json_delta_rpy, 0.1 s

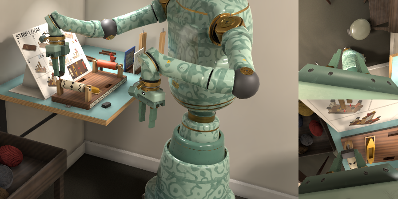R 609 -191 126, -3 13 -99, -70 -71 -7, 37. L 431 325 125, 0 0 -100, 26 -97 1, 43. Base. Camera 957 1424 741, -40 -82 -40, -91 40 7

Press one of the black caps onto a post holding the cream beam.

{"right": {"position": {"x": -2.3, "y": 0.8, "z": -3.6}, "rotation": {"roll": -0.5, "pitch": -2.4, "yaw": 0.0}, "grip": 0.24}}
